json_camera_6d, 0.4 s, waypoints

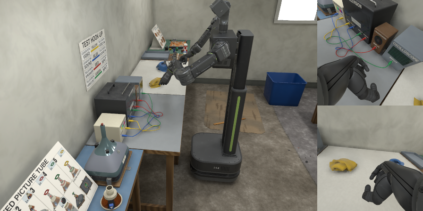R 219 -388 2260, -27 96 10, -79 -29 54, 9, tips 15 24 91, 15 54 92, 6 37 62, -8 33 55, -18 32 51. L 21 -188 1890, -28 28 92, 49 -79 38, 22, tips 14 -15 90, 14 -64 92, 5 -37 62, -9 -34 56, -18 -32 50. Base. Camera 911, -1 -88 -48
{"right": {"position": [0.219, -0.388, 2.260], "rotation": [-0.545, -0.066, -0.836, -0.792, -0.286, 0.539], "gripper": 0.009, "thumb": [0.015, 0.024, 0.091], "index": [0.015, 0.054, 0.092], "middle": [0.006, 0.037, 0.062], "ring": [-0.008, 0.033, 0.055], "little": [-0.018, 0.032, 0.051]}, "left": {"position": [0.021, -0.188, 1.890], "rotation": [-0.828, -0.554, -0.086, 0.486, -0.786, 0.383], "gripper": 0.022, "thumb": [0.014, -0.015, 0.090], "index": [0.014, -0.064, 0.092], "middle": [0.005, -0.037, 0.062], "ring": [-0.009, -0.034, 0.056], "little": [-0.018, -0.032, 0.050]}, "base": [0.000, 0.000, 0.000]}

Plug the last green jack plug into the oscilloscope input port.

{"right": {"position": [0.218, -0.388, 2.260], "rotation": [-0.545, -0.065, -0.836, -0.792, -0.287, 0.539], "gripper": 0.009, "thumb": [0.015, 0.024, 0.091], "index": [0.015, 0.054, 0.092], "middle": [0.006, 0.037, 0.062], "ring": [-0.009, 0.033, 0.055], "little": [-0.017, 0.033, 0.051]}, "left": {"position": [0.023, -0.188, 1.889], "rotation": [-0.828, -0.555, -0.076, 0.490, -0.783, 0.383], "gripper": 0.022, "thumb": [0.013, -0.015, 0.090], "index": [0.014, -0.064, 0.092], "middle": [0.005, -0.037, 0.062], "ring": [-0.009, -0.034, 0.055], "little": [-0.018, -0.033, 0.050]}, "base": [0.000, 0.000, 0.000]}
